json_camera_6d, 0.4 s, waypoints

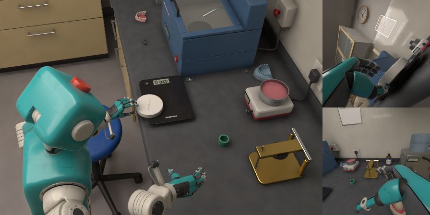R 58 152 908, 6 -29 95, 100 -1 -7, 63, tips 10 -8 81, 14 69 82, 3 70 83, -8 70 80, -19 69 68. L -96 4 1324, 82 -7 57, -35 73 58, 28, tips 10 -12 82, 14 -49 83, 3 -50 83, -8 -50 80, -18 -51 72. Camera 1049, 0 -65 -76
{"right": {"position": [0.058, 0.152, 0.908], "rotation": [-0.031, -0.956, -0.292, 0.998, -0.011, -0.069], "gripper": 0.063, "thumb": [0.010, -0.008, 0.081], "index": [0.014, 0.069, 0.082], "middle": [0.003, 0.070, 0.083], "ring": [-0.008, 0.070, 0.080], "little": [-0.019, 0.069, 0.068]}, "left": {"position": [-0.096, 0.004, 1.324], "rotation": [0.458, 0.677, -0.576, -0.350, 0.733, 0.583], "gripper": 0.028, "thumb": [0.010, -0.012, 0.082], "index": [0.014, -0.049, 0.083], "middle": [0.003, -0.050, 0.083], "ring": [-0.008, -0.050, 0.080], "little": [-0.018, -0.051, 0.072]}}

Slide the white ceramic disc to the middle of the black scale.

{"right": {"position": [0.058, 0.152, 0.908], "rotation": [-0.030, -0.956, -0.292, 0.998, -0.011, -0.070], "gripper": 0.063, "thumb": [0.010, -0.008, 0.081], "index": [0.014, 0.069, 0.082], "middle": [0.003, 0.070, 0.083], "ring": [-0.008, 0.070, 0.080], "little": [-0.019, 0.069, 0.068]}, "left": {"position": [-0.077, -0.007, 1.324], "rotation": [0.460, 0.677, -0.575, -0.504, 0.732, 0.459], "gripper": 0.028, "thumb": [0.010, -0.011, 0.082], "index": [0.014, -0.049, 0.083], "middle": [0.003, -0.051, 0.083], "ring": [-0.008, -0.050, 0.080], "little": [-0.018, -0.051, 0.072]}}
